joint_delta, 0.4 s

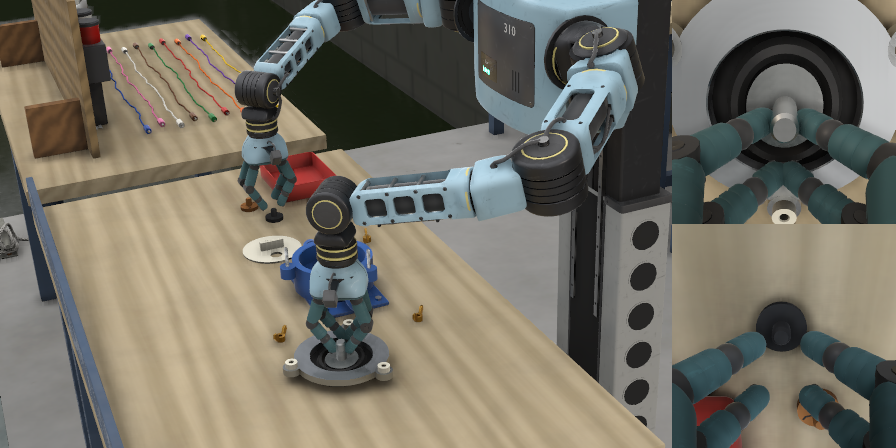R joints 82 61 -101 99 -97 73 -140, 470 -299 38, 0 0 -100, 100 -1 0, 19, tips 19 -18 131, 19 17 131, -19 17 131, -19 -17 131. L joints 71 46 -84 83 -102 81 7, 529 253 37, 0 0 -100, 87 -50 0, 8, tips 19 12 130, 19 -12 130, -19 -5 130, -19 4 130. Torso joints 731. Base. Camera 1001 1622 907, -30 -86 -42, -93 35 -6

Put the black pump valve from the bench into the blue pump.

R485495495492490481500499t500500500i500500500m500500500r500500500 L501501500503499501502492t500480490i500535475m500532476r500468475 B500500500
